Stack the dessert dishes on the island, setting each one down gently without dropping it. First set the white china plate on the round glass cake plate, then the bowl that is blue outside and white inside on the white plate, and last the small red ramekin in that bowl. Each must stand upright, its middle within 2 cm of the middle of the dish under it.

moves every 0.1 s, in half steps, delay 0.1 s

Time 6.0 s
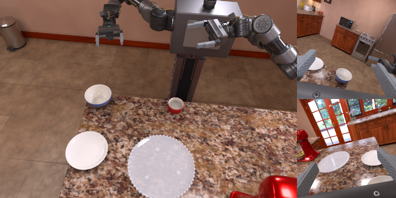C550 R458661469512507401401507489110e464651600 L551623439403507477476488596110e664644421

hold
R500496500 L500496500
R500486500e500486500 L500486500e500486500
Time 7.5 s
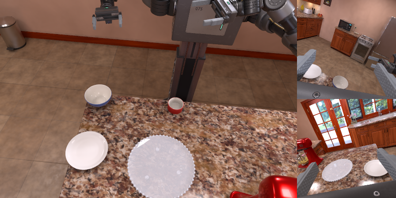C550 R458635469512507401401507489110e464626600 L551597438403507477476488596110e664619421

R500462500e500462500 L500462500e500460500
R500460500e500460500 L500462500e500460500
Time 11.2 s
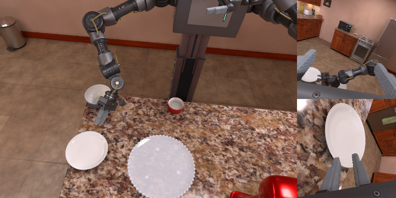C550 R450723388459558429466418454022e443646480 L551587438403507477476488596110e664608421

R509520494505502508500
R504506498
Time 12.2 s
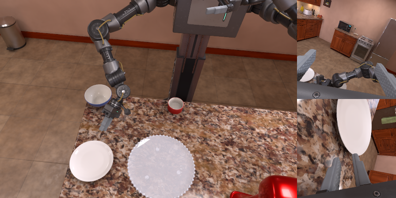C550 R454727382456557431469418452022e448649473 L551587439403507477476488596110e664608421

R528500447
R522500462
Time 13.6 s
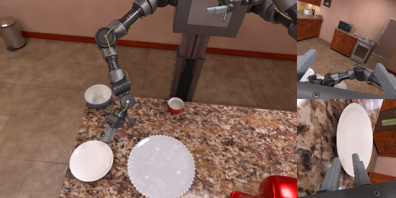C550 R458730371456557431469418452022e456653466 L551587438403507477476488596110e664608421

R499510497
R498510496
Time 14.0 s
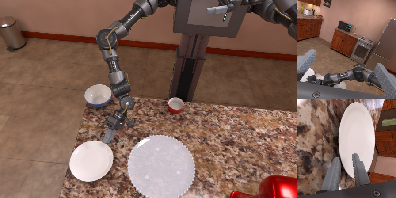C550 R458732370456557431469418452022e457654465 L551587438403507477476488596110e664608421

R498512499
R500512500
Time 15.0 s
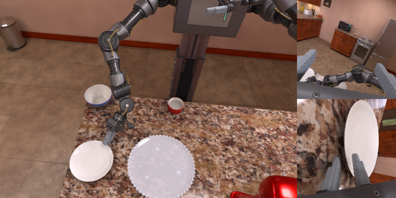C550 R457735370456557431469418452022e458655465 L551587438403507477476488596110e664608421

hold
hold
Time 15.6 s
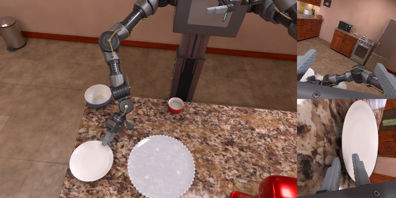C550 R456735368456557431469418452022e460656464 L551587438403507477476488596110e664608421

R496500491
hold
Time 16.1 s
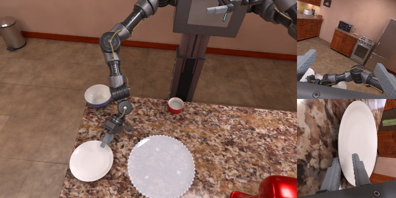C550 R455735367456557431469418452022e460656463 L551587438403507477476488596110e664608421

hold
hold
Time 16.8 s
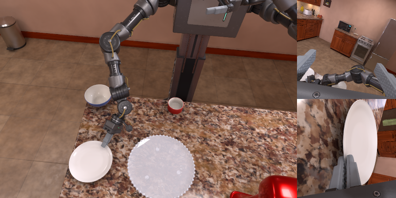C550 R455735367456557431469418452004e460656463 L551587438403507477476488596110e664608421

R507462500
R512444500500498500500
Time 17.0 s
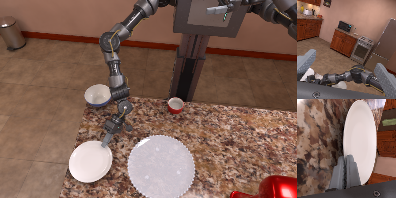C550 R456733367456557431469418452004e459654463 L551587438403507477476488596110e664608421

R519432500499496502500
R536428499496494502500
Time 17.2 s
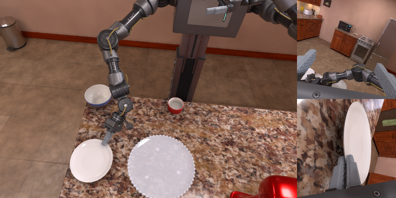C550 R457727367457558431469419451004e456650464 L551587438403507477476488596110e664608421

R558440501496490502500
R584462501494486501500
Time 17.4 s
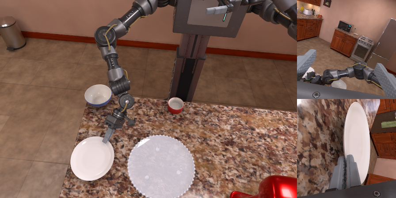C550 R459722367457558430470418451004e455649464 L550587438403507477476488596110e664608421

R603484498494484501500
R614496498496482502500
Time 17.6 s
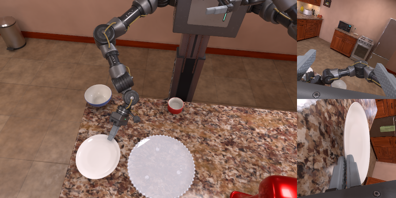C550 R470718367462557427473418450004e456648463 L551587438403507477476488596110e664608421

R614498498496482502500
R616498499494480501500
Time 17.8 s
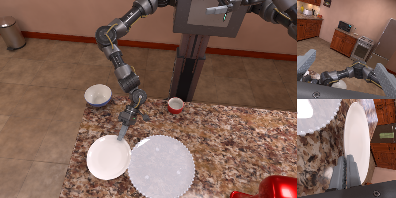C550 R482718367466556425477417449004e460648460 L551587438403507477476488596110e664608421

R613498500494482501500
R613496500494482501500
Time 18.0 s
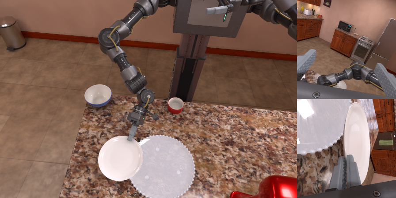C550 R493718367471555422481416449004e463649457 L551587438403507477476488596110e664608421

R614498498494480501500e550492458
R610498498494482501500
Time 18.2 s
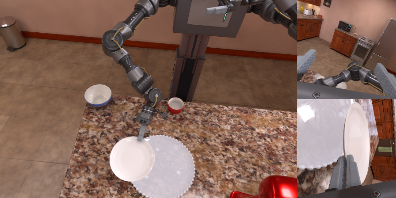C550 R505718367476554419484416448004e468649453 L551587438403507477476488596110e664608421

R606502496494482501500
R587516500494486501500
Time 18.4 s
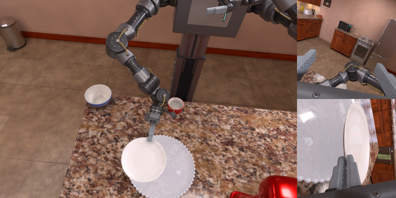C550 R516718366481553417488415448004e474649449 L551587438403507477476488596110e664608421

R564528500494490501500
R537536502497494501500
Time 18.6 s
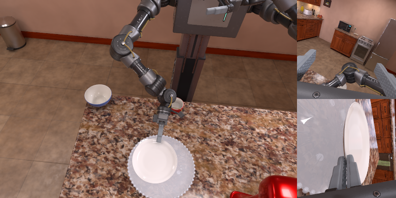C550 R523719366484552416490415449004e476649448 L551587438403507477476488596110e664608421

R519532500497496501500
R504520500
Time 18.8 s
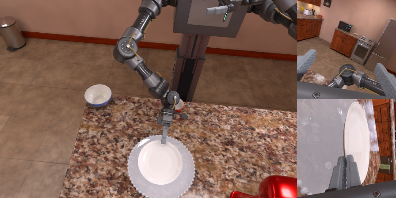C550 R528724366487552416492415449004e481652446 L551587438403507477476488596110e664608421

R502506501
hold
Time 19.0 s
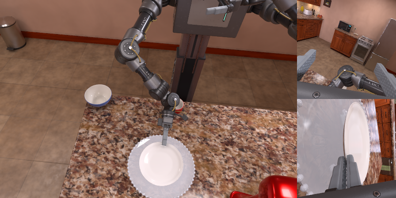C550 R528726366487552415492414449004e482652446 L551587438403507477476488596110e664608421

hold
hold
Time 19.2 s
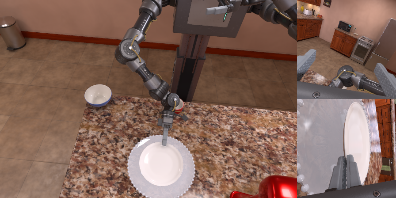C550 R528726366487552415492414449004e482652446 L551587438403507477476488596110e664608421

hold
R502496501
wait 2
R502504501
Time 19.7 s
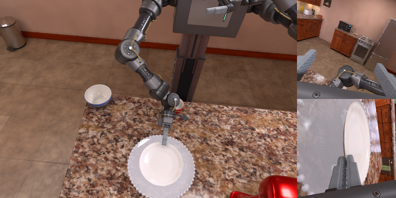C550 R528726366487552415492414449004e482652446 L551587438403507477476488596110e664608421

R502514501
R500518500
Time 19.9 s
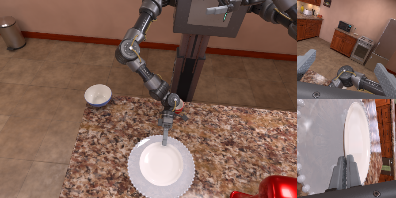C550 R529728366487552415492414449004e483653446 L551587438403507477476488596110e664608421

R500516500
R502512501
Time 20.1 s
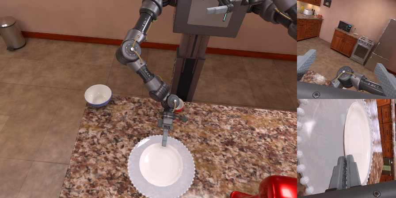C550 R528729366487551415492414450004e484654445 L551587438403507477476488596110e664608421

R502510501
R500508500
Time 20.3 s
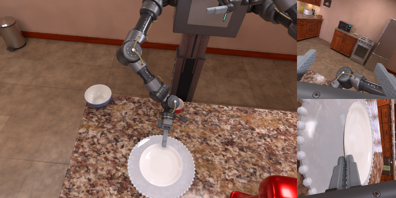C550 R528731366487551415492414450003e484654445 L551587438403507477476488596110e664608421

R500506500
hold
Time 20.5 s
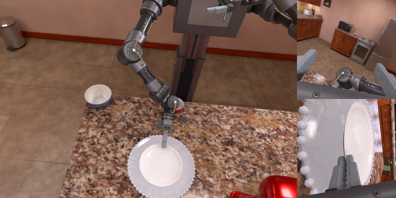C550 R529731366487551415492414450003e485655445 L551587438403507477476488596110e664608421

hold
hold
R500500500503500499510
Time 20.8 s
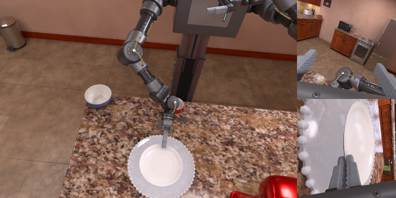C550 R529732366487551415492414450003e485655445 L551587438403507477476488596110e664608421

hold
hold
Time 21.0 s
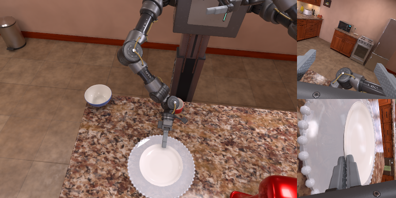C550 R529732366487552415492414449009e485655445 L551587438403507477476488596110e664608421

hold
hold
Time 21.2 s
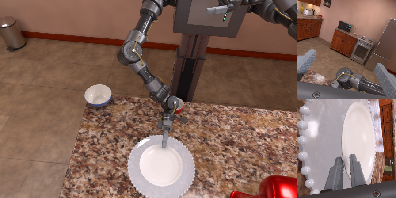C550 R529732366487552415492414449013e485655445 L551587438403507477476488596110e664608421

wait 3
R499502502
hold
hold
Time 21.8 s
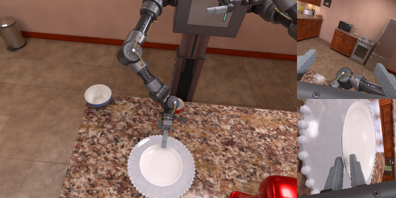C550 R528732366487552415492414449013e485655445 L551587438403507477476488596110e664608421

hold
R502494515
R504486531
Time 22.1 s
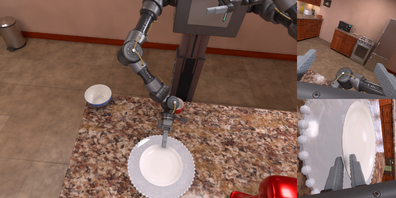C550 R528732366487552415492414449013e484655446 L551587438403507477476488596110e664608421

R506474539
R505464541
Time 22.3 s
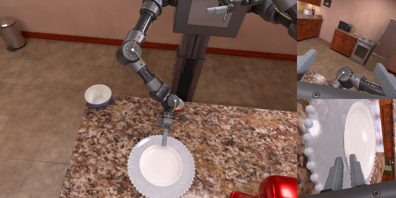C550 R529730370487552416492414449013e482653446 L551587438403507477476488596110e664608421

R493448545499504497500
R475442548500508493504e446468518
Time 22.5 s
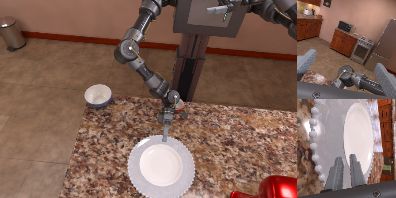C550 R529726374487552415492414449013e478651447 L551587438403507477476488596110e664608421

R440454543501514484500
R413474538502520478508
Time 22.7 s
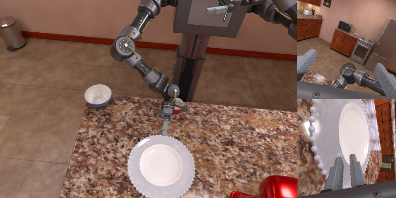C550 R526720379486552416487415449017e471647450 L551587438403507477476488596110e664608421

R396488539501524475500
R396492542501524475504
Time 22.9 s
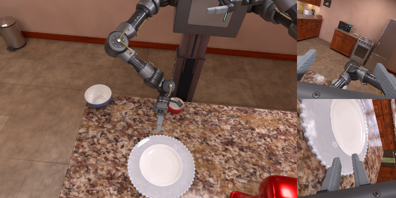C550 R516718383484554418476417450021e463646456 L551587438403507477476488596110e664608421

R400492546502524473500
R403492553502524473503
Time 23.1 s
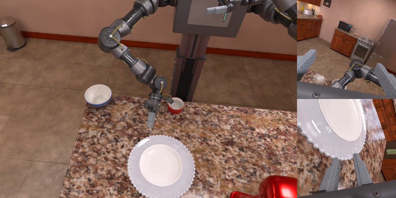C550 R506717387482556419464420452025e454645464 L550587438403507477476488596110e664608421

R410490557501524472500
R414492562501524472504
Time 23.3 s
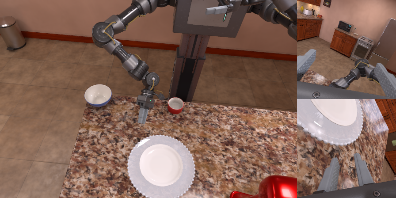C550 R496716393481559421453424455028e447644472 L551587438403507477476488596110e664608421

R418492567501526472500
R423492570502526473504
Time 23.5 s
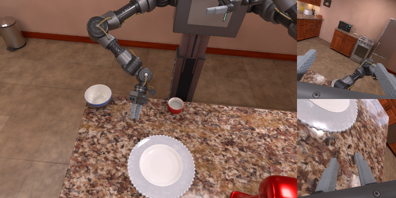C550 R487716400480561423442430459032e441642481 L551587438403507477476488596110e664608421

R431492573502524473500
R436492576502524473504
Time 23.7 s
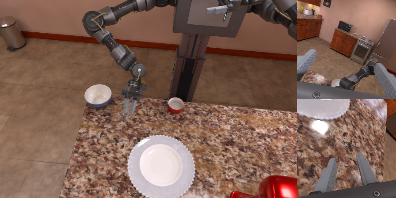C550 R480715407479564426432436465036e436639490 L551587438403507477476488596110e664608421

R445492577502524473500
R450492580502526473500
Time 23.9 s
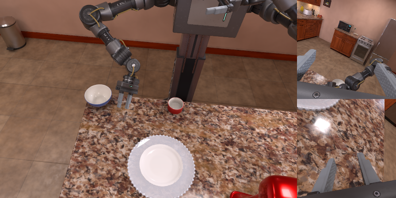C550 R473714415479566428423444470040e432636498 L551587438403507477476488596110e664608421

R455492583502526473500
R462492584502524473500
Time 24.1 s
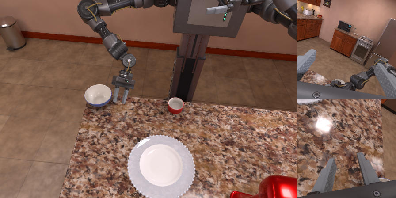C550 R468713423479569430415452478040e430633507 L551587438403507477476488596110e664608421

R467492583502524473500
R474492583501524472500
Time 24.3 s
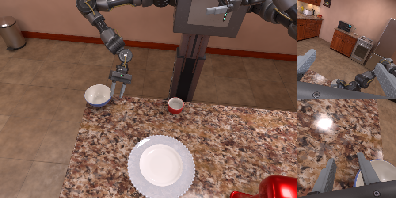C550 R465712432480571433410460485040e428630516 L551587438403507477476488596110e664608421

R483492581502524473500
R486492579502524473500
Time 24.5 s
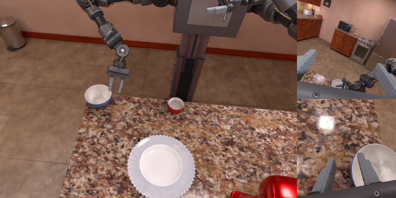C550 R462711440482573434405470493040e427626524 L551587438403507477476488596110e664608421

R490492562502518478500
R493496545502514485500
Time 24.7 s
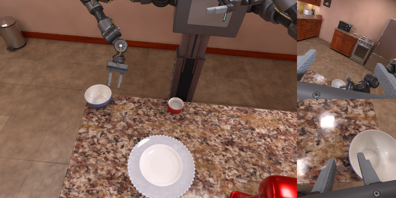C550 R461710448483575437402479501040e427623531 L551587438403507477476488596110e664608421

R497498524
R499500509
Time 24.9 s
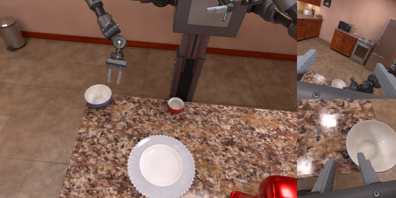C550 R460710452484577438402483505040e427622533 L551587439403507477476488596110e664608421

R500500500500500500500
hold
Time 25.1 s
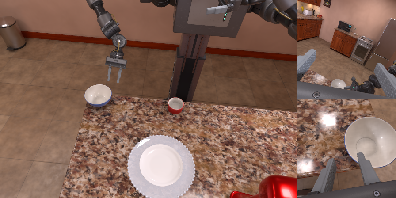C550 R460710453484577438402483505040e427622533 L551587438403507477476488596110e664608421

hold
R499512490
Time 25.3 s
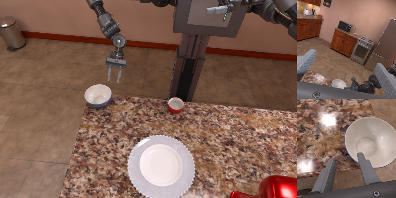C550 R460710452484577438402483505040e427622533 L551587438403507477476488596110e664608421

R497524479
R492540467
